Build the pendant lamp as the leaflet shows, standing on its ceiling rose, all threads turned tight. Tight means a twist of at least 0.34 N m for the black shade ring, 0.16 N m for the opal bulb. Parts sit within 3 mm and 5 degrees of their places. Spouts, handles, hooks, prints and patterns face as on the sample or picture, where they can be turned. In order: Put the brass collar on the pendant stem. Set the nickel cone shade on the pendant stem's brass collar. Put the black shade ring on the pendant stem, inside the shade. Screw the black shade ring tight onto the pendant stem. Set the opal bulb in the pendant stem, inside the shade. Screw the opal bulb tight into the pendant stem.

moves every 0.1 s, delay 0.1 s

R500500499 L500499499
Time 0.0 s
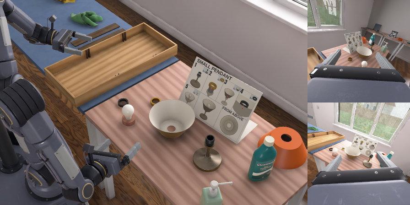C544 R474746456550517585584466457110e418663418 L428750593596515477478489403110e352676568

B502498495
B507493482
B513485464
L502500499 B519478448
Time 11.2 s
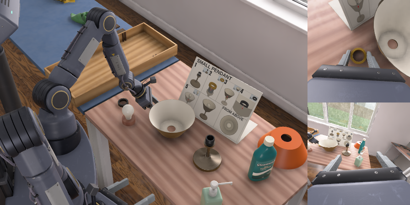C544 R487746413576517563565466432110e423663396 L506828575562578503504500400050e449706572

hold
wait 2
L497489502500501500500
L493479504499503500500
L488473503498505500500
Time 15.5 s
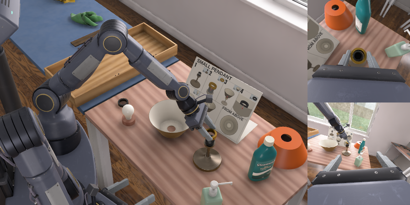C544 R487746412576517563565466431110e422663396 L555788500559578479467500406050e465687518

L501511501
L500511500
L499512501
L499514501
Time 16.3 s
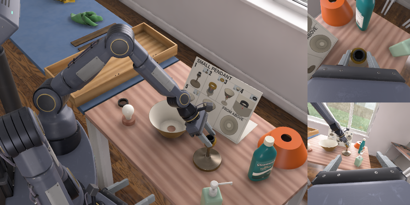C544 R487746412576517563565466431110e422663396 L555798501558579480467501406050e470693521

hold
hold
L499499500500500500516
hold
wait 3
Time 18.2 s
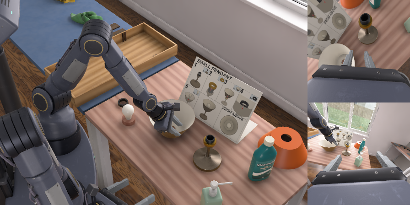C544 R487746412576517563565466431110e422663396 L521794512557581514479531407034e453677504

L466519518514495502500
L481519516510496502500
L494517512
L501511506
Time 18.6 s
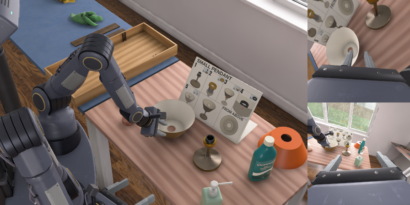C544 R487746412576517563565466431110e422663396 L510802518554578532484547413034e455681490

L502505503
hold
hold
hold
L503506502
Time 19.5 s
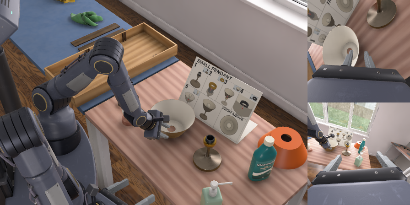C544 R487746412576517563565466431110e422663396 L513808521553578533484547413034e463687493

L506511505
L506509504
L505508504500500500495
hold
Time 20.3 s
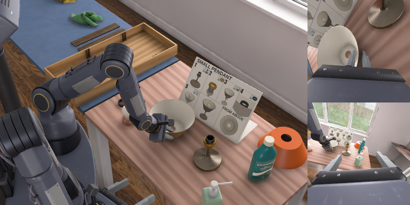C544 R487746412576517563565466431110e422663396 L518815523553578533485548413019e469693495

L499499500500500500496
hold
L500500501500500500497
hold
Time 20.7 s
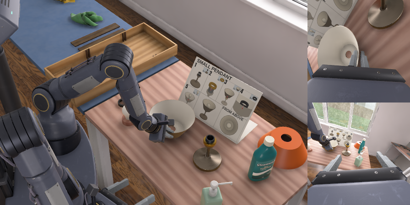C544 R487746412576517563565466431110e422663396 L518815523553578533484548413010e469693495

L499500501500500500497
hold
hold
L499500500500500500505
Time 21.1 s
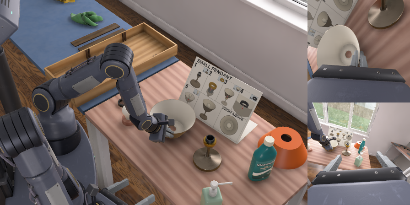C544 R487746412576517563565466431110e422663396 L518815523553578533485548413005e469693495

hold
hold
hold
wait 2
L499487500e490490496
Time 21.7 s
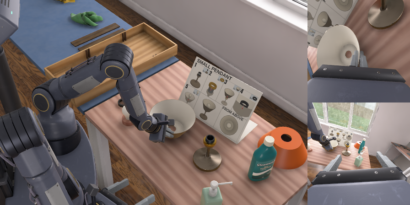C544 R487746412576517563565466431110e422663396 L518815523554578533485548414005e469693495

L500472499499501500500e479479493
L504455494499505500500e466468491
L507445488500510500500e457464490
L510439483500514500500e450465488
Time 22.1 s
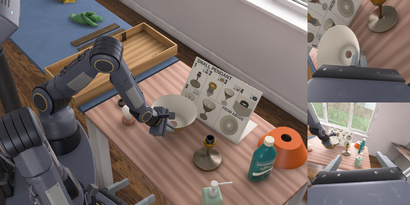C544 R487746412576517563565466432110e422663396 L519802521554579529480546413005e462686494

L511437481500516500500
L515440476500517500500
L519446469500518500500
L525458459500518499500
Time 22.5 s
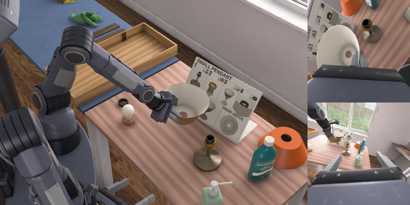C544 R487746412576517563565466431110e422663396 L524777512559579515460545420005e441673489

L529472453500518499500
L530487453500516498500
L527497457500513498500
L519507468499508498500
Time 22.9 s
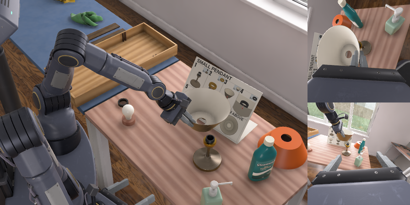C544 R487746412576517563565466431110e422663396 L536768493561579500442545432005e438673485

L512513479500506499500
L506515491500503499500
L501514497
L499509500
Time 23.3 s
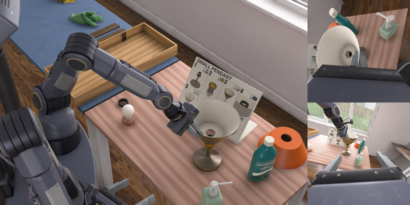C544 R488746412576517563565466431110e422663396 L541774485562578495438545436005e445676485

hold
L499500501
hold
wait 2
L499503500501500498500
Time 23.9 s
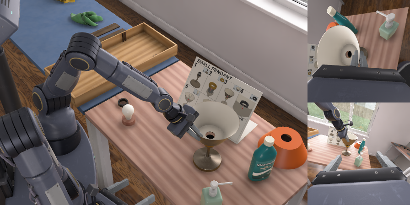C544 R488746412576517563565466431110e422663396 L541775485562578495438545436005e446677486

L500508499502500498500
L499510499
L499508500
L499509501
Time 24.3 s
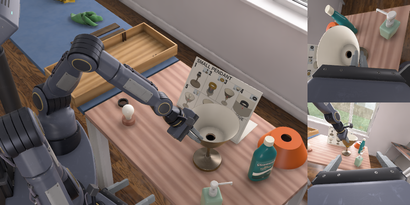C544 R488746412576517563565466431110e422663396 L541779484563578496439547436005e448678486

L499510501
L499507500
hold
hold
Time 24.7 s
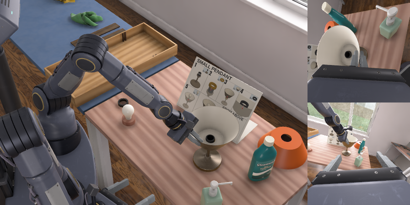C544 R487746412576517563565466431110e422663396 L541782484563577497439547437005e450679487

hold
L498500501499500501523
hold
hold
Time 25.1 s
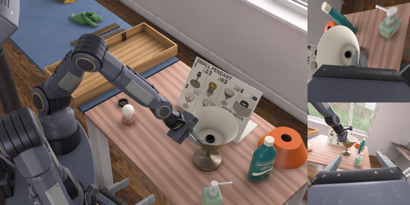C544 R487746412576517563565466431110e422663396 L541782484563578496438547436005e451679487

L499500501500500500500
hold
hold
R504503502501500500460 L494494500
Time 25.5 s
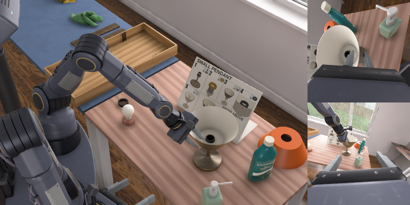C544 R488746412576517563565466431110e422663396 L541782485563578496438546436028e451679488

R514509505502499500500 L487484501
R527517508504498501500 L478476503499499500540
R539525511506497501500 L472473508498497501540
R547531514507497501500 L467481521494491504540
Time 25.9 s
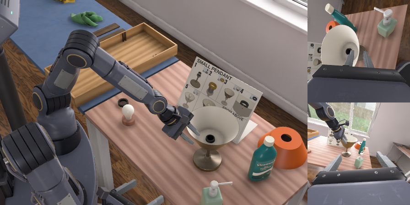C544 R496751414574515565566470432107e429666387 L535775485563578496439546435028e444675487

R549534516507497502500 L464496537488483507540
R547536521507496502500 L462508550484477510535e490488532
R543537527507496502500 L462513555483474511500e495491532
R535539535507497503500 L461514556484473511500e497494525
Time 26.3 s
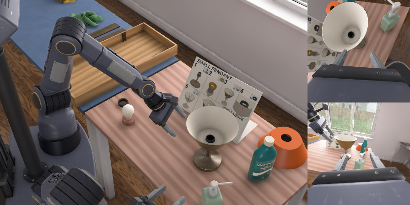C544 R515766421570509571571478433070e456682367 L521774501555584497453527416080e435669495

R523539543506498503500 L461515555486472510500e499497518
R508537550506498503500 L461516555487471510500e503500514
R496533554505499503500 L462518554488471511500e508502513
R492531558504499503500 L462520554489470511500e514505513
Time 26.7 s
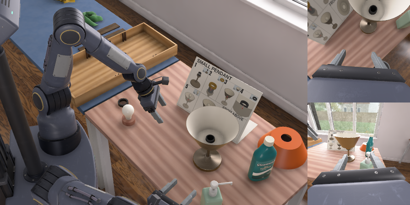C544 R524781439567505574574488434070e479704364 L506781524543590499488504401080e434667504

R494529559503499502500 L462522554490470511500e520507515
R503527558503499502500 L463523552490470510500e525510516
R513524556503499503500 L464525551491471510500
R523522555503499503500 L464527551491470510500
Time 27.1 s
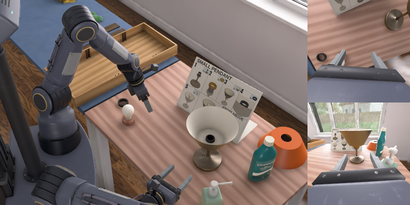C544 R524793463566504575575494435070e497726373 L491790545529596500531490406080e441669511

R531520551502500502500 L465529551492470510500
R534516544502500502500 L465529548494470510500
R533512536 L465530547496470510500
R528509527501500502500 L466530547497470510500
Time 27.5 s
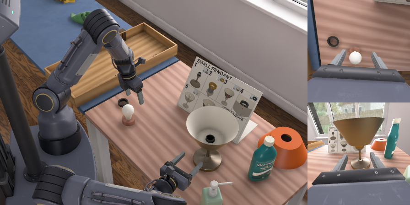C544 R537802483565503576576498435070e506738388 L477802566515599499569489429080e456679521

R520506518 L467529546498471509500
R512503510 L473529538500476508500
L480530527500482506500
L488528515500490503500
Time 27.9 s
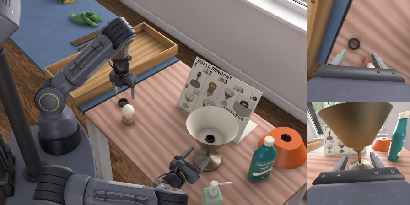C544 R544804491565504576576500435070e508742395 L465815584502600500592498460080e469694533

L494522507501495501500
L498514502
L500507500
hold
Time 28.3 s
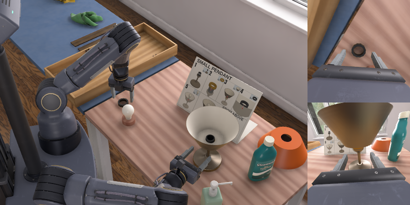C544 R544804490565504576576500435070e508742396 L463823587501600500594499467080e472702540

hold
L499499499
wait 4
R499498499
L499499499
hold
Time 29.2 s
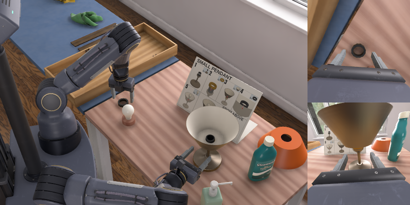C544 R544804490565504576576500435070e508742396 L463824587501600500594499467080e473703540

hold
hold
L499507499
L499513499499500501500
L499515499
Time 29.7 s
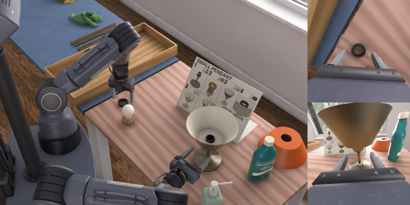C544 R544804490565504576576500435070e508741395 L463824587501600500594499467080e473703540

L499512499
L499506499
hold
hold
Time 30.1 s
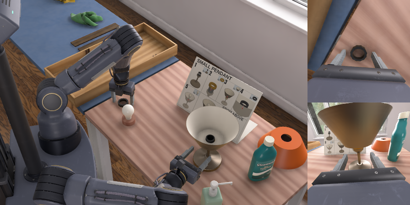C544 R544804490565504576576500435070e508741395 L463830586500600499594500467080e474707543

L499499500500500500460
L499499500500500500460
L499499500500500500460
L499499499500500500460
L499499499500500500460
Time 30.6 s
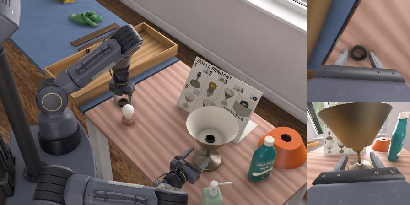C544 R544804490565504576576500435070e508741395 L463830586500600499594500467057e474707543

L499500499500500500490
L500500500500500499490
L500500500500500499490
L499500500500500500500
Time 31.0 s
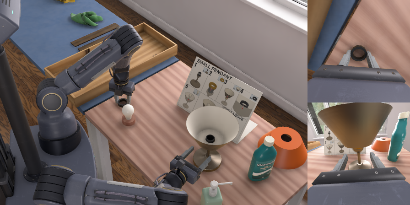C544 R544804490565504576576500435070e508741395 L463830586500600499594500467048e474707543

hold
hold
hold
hold
R505500507 L502487497500509500500
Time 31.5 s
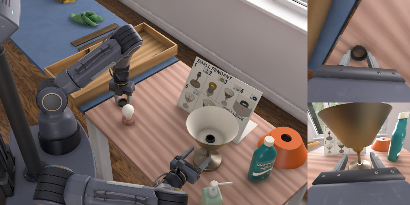C544 R544804490565504576576500435070e508741395 L463830586500600499594500467048e474707543

R511500514 L508474493500519500500
R515500519501500500500 L520464484500526499500
R516501521 L532460475500529499500
R515501518 L539459470500530500500e495475452
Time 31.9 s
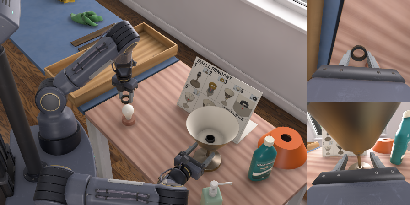C544 R550804497565503576576500435070e509744401 L470817580501600500578499438048e471696532

R512500516 L541458468500530500500e494478451
R510500512 L542457466500529500500e490479454
R507499509 L540458465500527500500
L539459464500525500500
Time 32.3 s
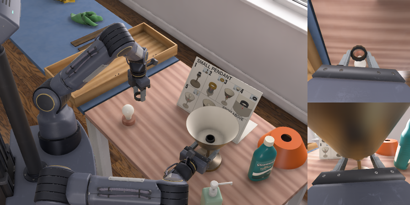C544 R555805503565503576576500435070e509745405 L485802568500600500551500414048e468689517

R500499501500500500460 L537460462500523500500
R499499500500500500460 L537459460500520500500
R499499500500500500460 L536460459500518500500
L537463457499515500500
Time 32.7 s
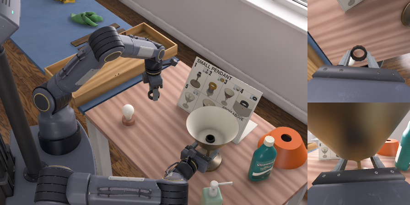C544 R555805503565503576576500435070e509745406 L501785553500600500522500402048e461683503

L538467456499514500500
R499499500500500500460 L541473455500513500500
R500499499500500500460 L544478455500512500500
R499499499500500500490 L545485455500510500500
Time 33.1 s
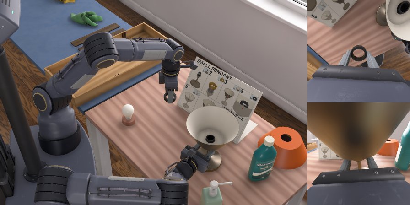C544 R555805503565503576576500435044e509745406 L519771532499600501500501400048e458683492

R499499500500500500490 L548488454499509499500
R499499500500500500490 L548493455499507499500
L549496456500507499500
L548501457500507500500
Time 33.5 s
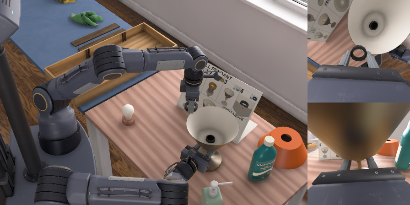C544 R555805503565503576576500435044e509745406 L537768515499600500490500401048e464689489

L543508461500507500500
L530522474500505499500
L517535486499504499500
L507539495499503499500e511523496
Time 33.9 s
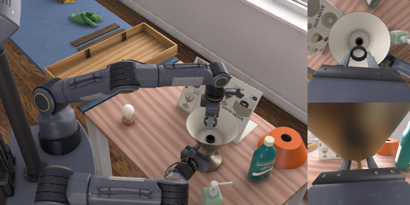C544 R555805503565503576576500435044e509745406 L552774501499600501481501402048e475704488

L501536499500503499500
L499528500
L499519501
L498510501
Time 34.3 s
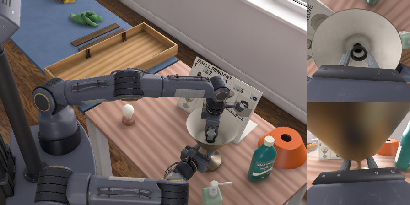C544 R555805503565503576576500435044e509745406 L553788500500600501478501403048e478711486

L498504501
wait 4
L499499501
R499499501
hold
hold
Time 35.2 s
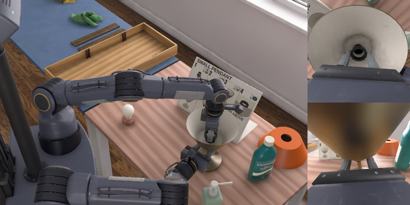C544 R555805503565503576576500435044e509745406 L553790500500600501478501403048e478712486

L499504502
L500510503499500500500
L499512502
L499508501499504500500
L499504500500523499500
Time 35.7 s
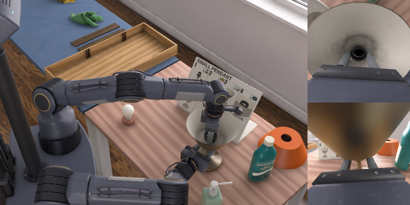C544 R555805503565503576576500435044e509745406 L553793501499600500478500402048e479713487

L499502500500544499500
L499501501499556500500
L499501501499559500500
L499502500499559500500e502499509
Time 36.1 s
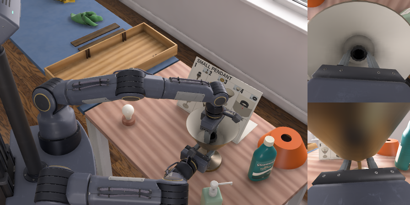C544 R555805503565503576576501435044e509745406 L553794501500600500434500425048e479712489

L499502500499558500500
L498502500499558500500
L498502500499559500500
L498502500499560500500
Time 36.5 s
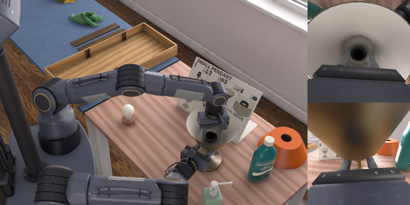C544 R555805503565503576576501435044e509745406 L554794501500600501400500497048e479710492

L498502500499558501500
L498502500499560501500
L498502500499560501500
L498502500500558501500e502502510
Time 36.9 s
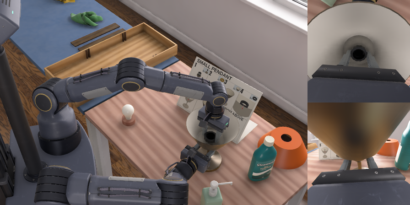C544 R555805503565503576576501435044e509745406 L554794501500600500431500572048e480708497

L498502500500559501500
L497502500500559501500
L497502500500559501500
L497502500500559501500
